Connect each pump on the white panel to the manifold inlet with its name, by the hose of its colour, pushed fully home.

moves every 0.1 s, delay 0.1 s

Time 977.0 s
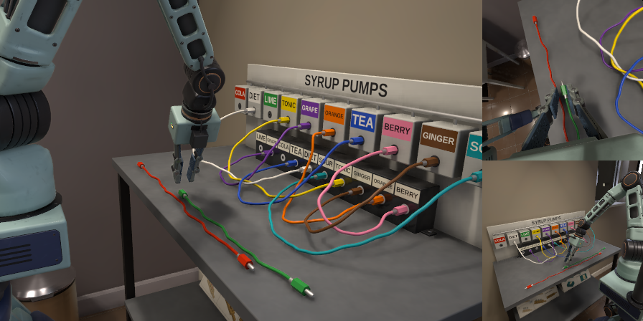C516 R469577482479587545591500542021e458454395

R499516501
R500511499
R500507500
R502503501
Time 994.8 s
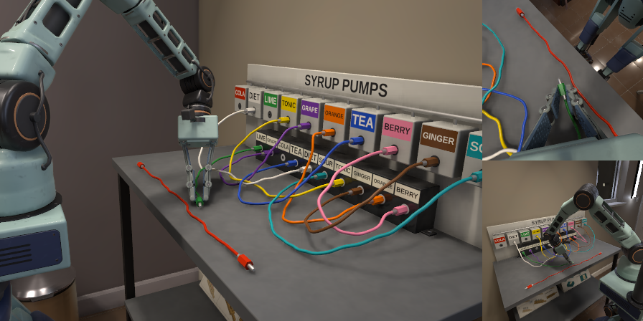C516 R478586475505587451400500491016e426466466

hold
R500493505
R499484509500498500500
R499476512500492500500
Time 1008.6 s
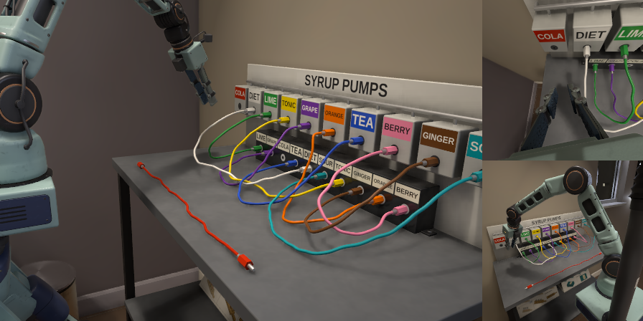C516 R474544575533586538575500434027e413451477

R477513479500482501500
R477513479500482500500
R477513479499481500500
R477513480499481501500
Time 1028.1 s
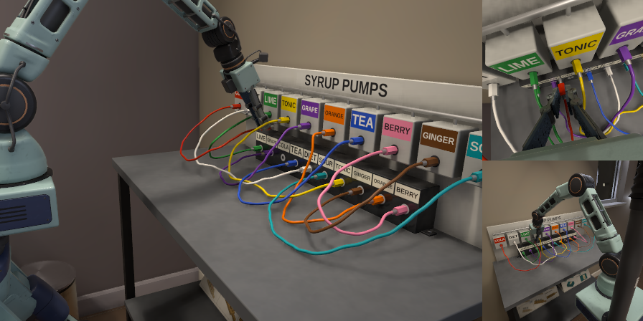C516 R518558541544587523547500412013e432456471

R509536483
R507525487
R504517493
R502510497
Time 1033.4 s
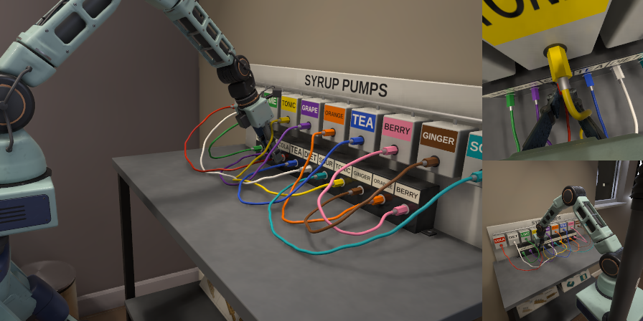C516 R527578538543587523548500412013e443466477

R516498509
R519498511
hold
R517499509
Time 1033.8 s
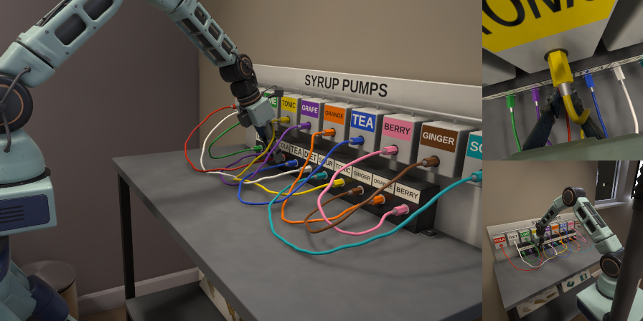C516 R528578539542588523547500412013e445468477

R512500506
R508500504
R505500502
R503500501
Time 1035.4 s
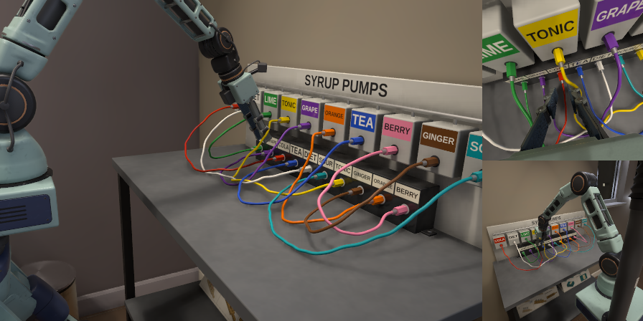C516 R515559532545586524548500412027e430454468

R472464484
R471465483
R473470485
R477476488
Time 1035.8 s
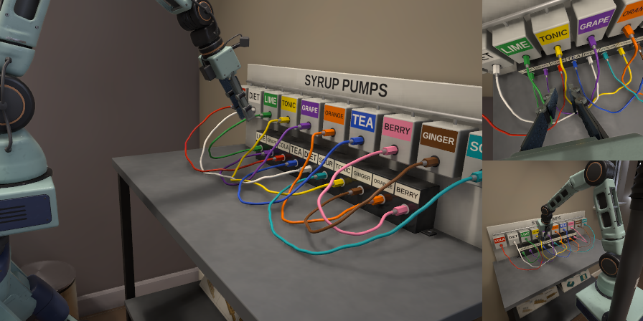C516 R503544525544586524548500412027e416445457

R482482491
R488487493
R494494497
hold
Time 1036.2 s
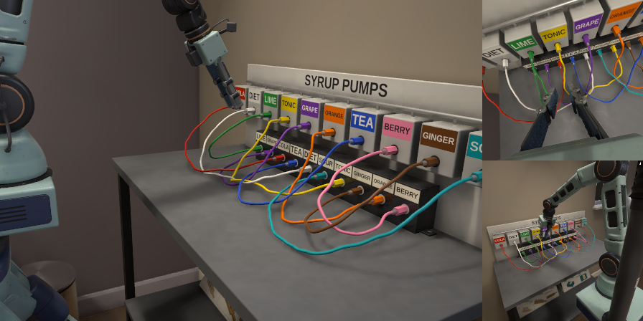C516 R496537521544587524548500412027e406442451

hold
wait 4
R500500499
hold
hold
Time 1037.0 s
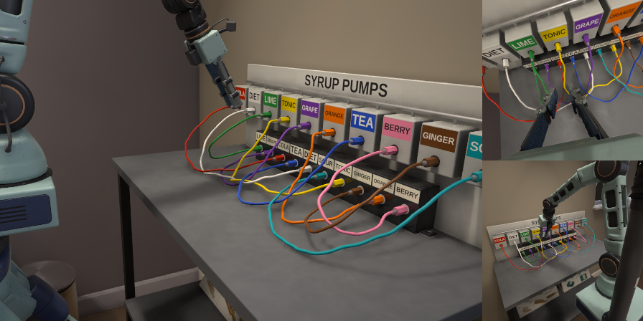C516 R496537521544587524548500412027e405442451

hold
hold
hold
hold
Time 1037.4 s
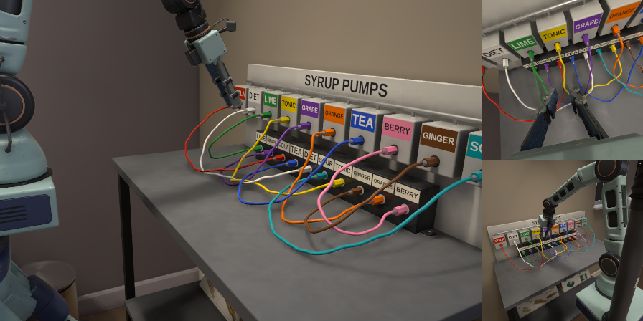C516 R496537521544587524548500412027e405442451

hold
hold
hold
hold
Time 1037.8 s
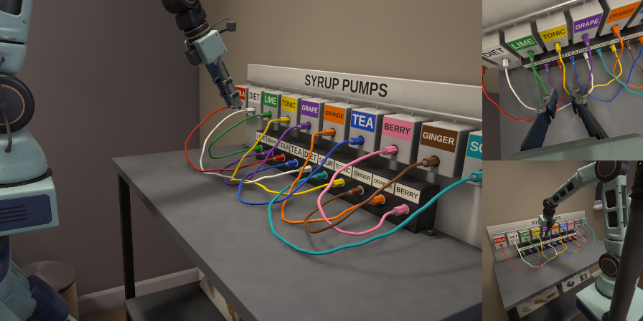C516 R496537521544587524548500412027e405442451

done
